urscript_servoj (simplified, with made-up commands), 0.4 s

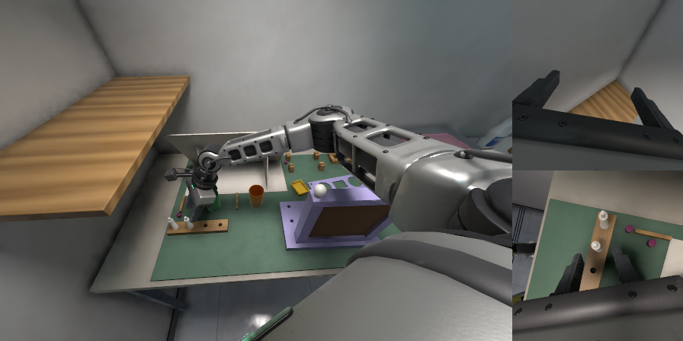R joints 74 26 -100 85 -85 47 -38, 455 5 103, -1 50 -87, 100 1 0, 45. L joints 151 8 -105 46 -92 88 -134, 534 146 805, 85 27 -45, 30 -95 0, 110. Torso joints 483. Base. Head -29 46. Camera 111 -39 577, 61 -33 -72, -48 -88 0
right: servoj([1.2886, 0.4451, -1.7435, 1.4833, -1.4844, 0.8171, -0.6578])
right: rq_move(151)
left: servoj([2.6393, 0.1372, -1.8341, 0.7946, -1.6070, 1.5384, -2.3342])
left: rq_move(0)
set_torso([0.483])
set_base([0.000, 0.000, 0.0000])
set_head([-0.4978, 0.7981])

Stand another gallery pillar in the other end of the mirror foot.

right: servoj([1.2421, 0.3892, -1.7561, 1.4194, -1.5083, 0.7824, -0.6635])
